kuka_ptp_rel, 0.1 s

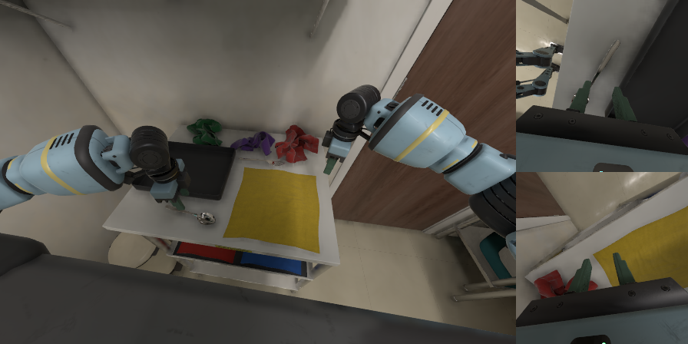R joints 102 27 -76 78 78 -96 -23, 583 -162 107, 0 0 -100, -95 30 0, 40. L joints 92 60 -77 121 77 -90 -21, 416 278 65, 0 0 -100, 99 16 0, 40. Torso joints 431. Base. Head 8 50. Camera 177 11 517, 64 9 -76, 15 -99 0

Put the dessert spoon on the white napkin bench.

R: PTP_REL {A1 -0.03, A2 0.17, A3 -0.09, A4 -0.47, A5 0.00, A6 0.19, A7 -3.48}
R: GRIP(35.1)
L: PTP_REL {A1 -0.25, A2 -0.39, A3 -0.32, A4 0.46, A5 -0.47, A6 0.13, A7 -2.01}
L: GRIP(35.0)
